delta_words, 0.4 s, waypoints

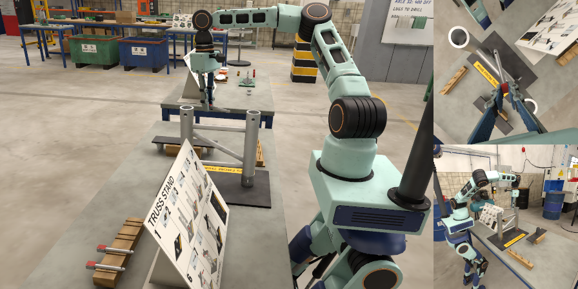R -20 344 1069, 8 99 -7, -57 -1 -82, 14. Base. Camera 671, 2 42 91, 100 -4 0

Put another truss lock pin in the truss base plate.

R right 84 down 55 away 105 tipaway 1 cw 19 close 14 B500500500
